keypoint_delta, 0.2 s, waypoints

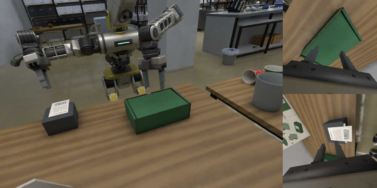R -416 263 560, 30 84 -45, -27 52 81, 30. L 33 306 580, 7 98 -19, 79 -17 -59, 68. Base. Camera 448, -4 51 86, 100 8 0

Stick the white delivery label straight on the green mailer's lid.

R475518540510485490509492485 L503496486510502515490498483
